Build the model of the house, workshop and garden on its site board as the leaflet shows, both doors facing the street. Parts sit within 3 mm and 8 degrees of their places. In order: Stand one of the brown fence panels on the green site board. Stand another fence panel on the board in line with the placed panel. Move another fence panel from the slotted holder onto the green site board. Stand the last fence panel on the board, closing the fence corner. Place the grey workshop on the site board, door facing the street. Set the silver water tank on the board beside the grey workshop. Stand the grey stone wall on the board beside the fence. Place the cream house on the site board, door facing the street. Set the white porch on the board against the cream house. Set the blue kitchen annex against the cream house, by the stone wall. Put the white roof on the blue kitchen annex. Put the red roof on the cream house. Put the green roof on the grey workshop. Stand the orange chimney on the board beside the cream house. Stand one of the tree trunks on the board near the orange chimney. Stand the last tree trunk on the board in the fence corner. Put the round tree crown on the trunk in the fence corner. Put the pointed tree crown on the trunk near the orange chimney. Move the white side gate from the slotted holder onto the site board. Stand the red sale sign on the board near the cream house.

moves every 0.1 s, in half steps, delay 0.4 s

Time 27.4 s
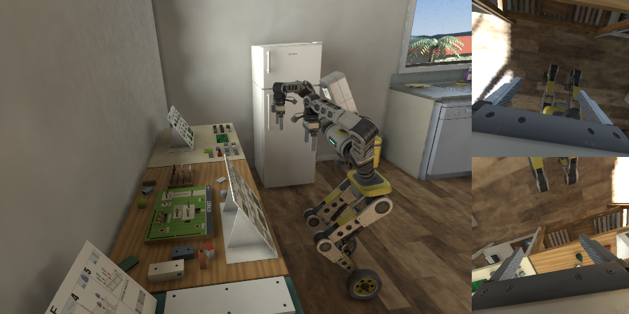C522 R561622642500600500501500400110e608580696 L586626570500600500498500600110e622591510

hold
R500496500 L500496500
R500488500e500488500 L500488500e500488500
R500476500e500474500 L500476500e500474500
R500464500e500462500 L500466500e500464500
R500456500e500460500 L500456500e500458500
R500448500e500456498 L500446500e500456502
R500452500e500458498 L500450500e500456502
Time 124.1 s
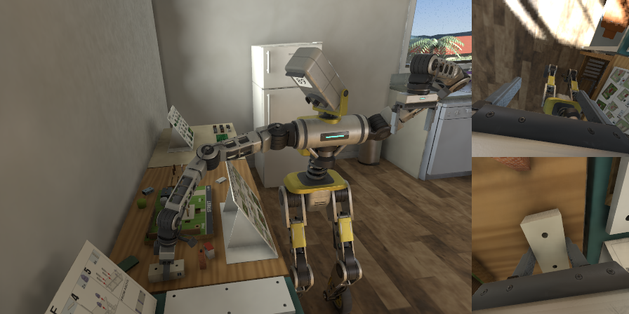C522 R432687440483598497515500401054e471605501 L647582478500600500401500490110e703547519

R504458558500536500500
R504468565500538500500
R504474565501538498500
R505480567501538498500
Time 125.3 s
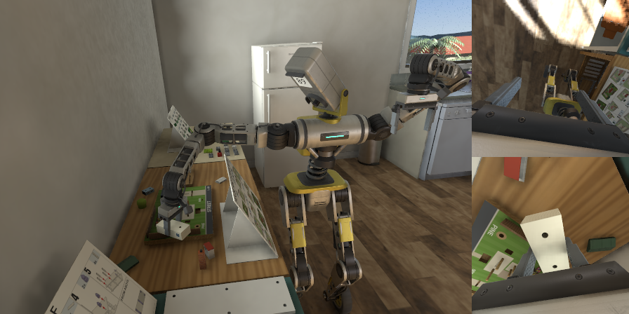C522 R434667475485599508449500414054e466592533 L647582478500600500401500490110e703547519

R506498570500536500500e514492547
R506498570500536500500
R506498570500538500500
R506500570500538500500
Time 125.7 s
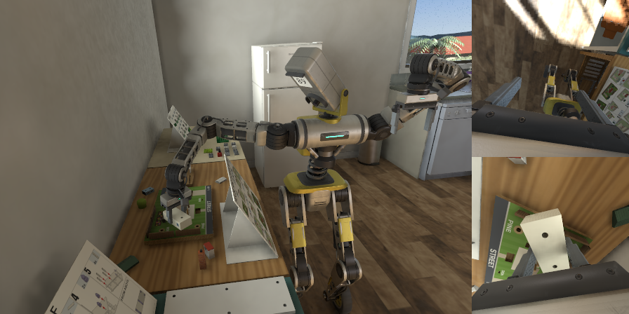C522 R435665490488599512426500432054e468588545 L647582478500600500401500490110e703547519

R506502570500536500500
R506504570501536498500e523492541
R507506568501536498500e522498538
R506508566500532500500e521500535
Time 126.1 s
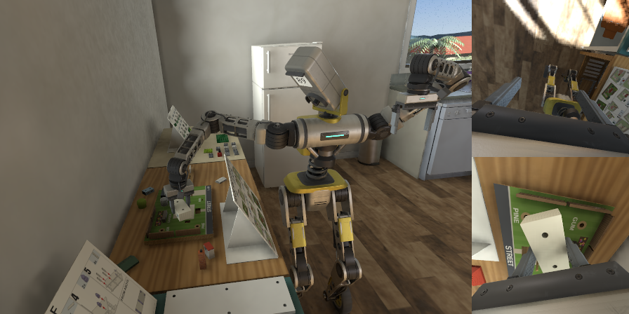C522 R436665506492599515410499456054e472585555 L647582478500600500401500490110e703546519

R505510560502524501500
R503512543500514500500
R503512527
R502508513
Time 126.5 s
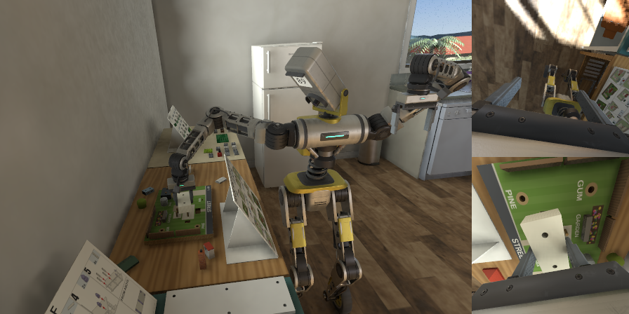C522 R438666521497599517402500481054e477583564 L647582478500600500401500489110e703547519

hold
hold
R498504499
R500512500
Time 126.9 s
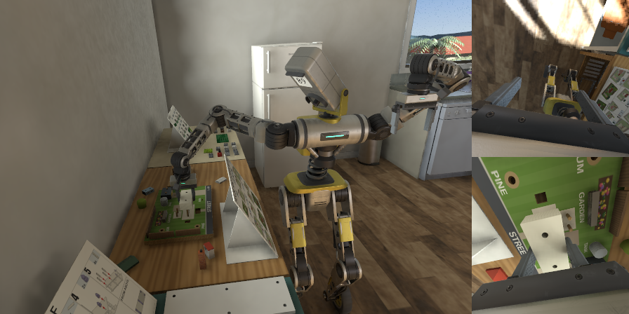C522 R439669529498599517400500491054e481583569 L647582478500600500401500490110e703547519

R500514500
R500510500
R500508500
R500508500
R500506500
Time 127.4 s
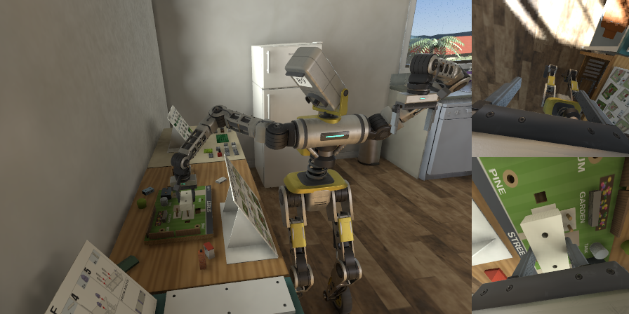C522 R438671529498599517400500490054e480583569 L647582478500600500401500490110e703547519

hold
R500500500
R500500500
hold
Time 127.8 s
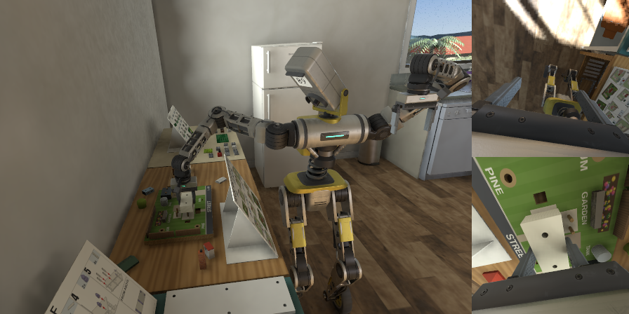C522 R438673529498599517400500490054e480584569 L647582478500600500401500490110e703547519

hold
R500508500
R500516500
R500522500
R500524500e497512498
R500522500e497514498
